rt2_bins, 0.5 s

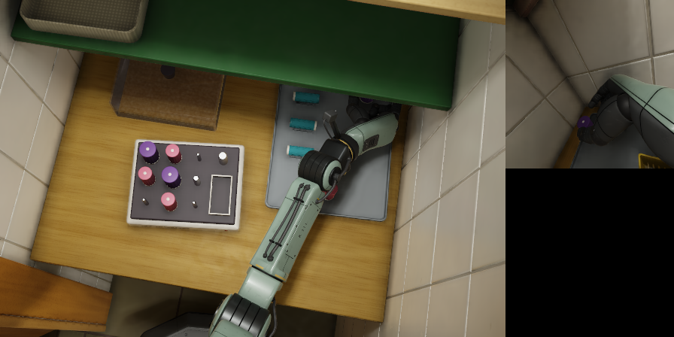R 848 74 941, 74 45 -50, 52 -85 0, 32, tips 20 21 148, 20 92 150, 8 52 90, -13 48 80. Base. Camera 261 -8 2273, 21 15 -97, 57 -82 0

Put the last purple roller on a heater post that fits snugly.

0 138 134 110 128 128 128 185 128 128 128 128 128 128 128 128 128 128 128 128 128 128 128
